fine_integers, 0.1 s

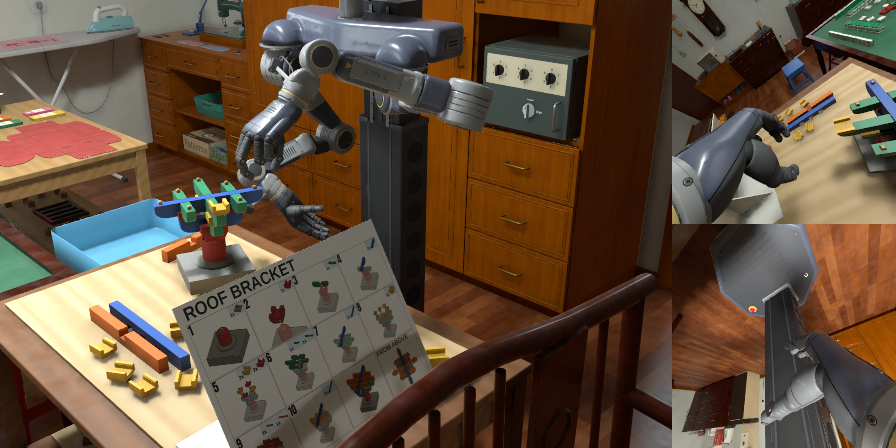R 85 -81 763, -42 90 -13, -31 -27 -91, 96, tips 15 -12 123, 21 106 124, 4 106 125, -13 107 122, -28 104 102. L 531 263 1120, 2 -11 -99, -100 7 -3, 45, tips 15 -17 124, 24 -77 126, 6 -77 125, -10 -41 66, -22 -39 60. Base. Camera 1363 1392 1606, -62 -68 -40, -73 68 -3
8511,-8128,76282,-17404,-243,6222,9600,1499,-1205,12306,2109,10566,12423,397,10634,12532,-1253,10670,12162,-2814,10438,10222,53069,26325,112021,21036,-22521,1491,4505,1500,-1672,12436,2408,-7677,12577,619,-7678,12546,-1005,-4063,6615,-2154,-3930,5996,0,0,0

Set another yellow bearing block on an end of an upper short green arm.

8494,-8138,76302,-17406,-239,6221,9600,1492,-1200,12307,2112,10562,12425,393,10631,12533,-1256,10666,12164,-2816,10434,10224,51497,32754,112082,22732,-20488,1951,4496,1510,-1688,12439,2407,-7634,12574,616,-7682,12543,-1008,-4064,6582,-2133,-3944,6003,1,1,2
